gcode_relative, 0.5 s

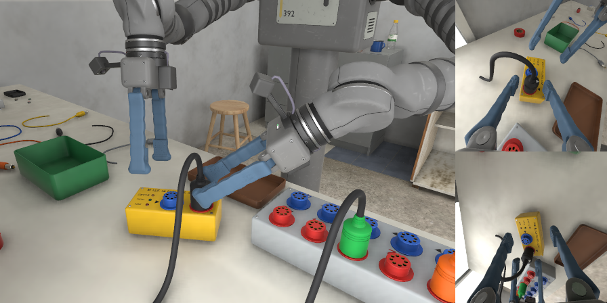R 709 0 117, 21 16 -97, -86 -43 -25, 86. L 694 115 99, 38 -72 -59, -89 -46 0, 56. Camera 1043 392 364, -74 -52 -43, -58 82 0

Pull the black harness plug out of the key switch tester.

T2 G91 G1 X7.3 Y-14.0 Z-11.9
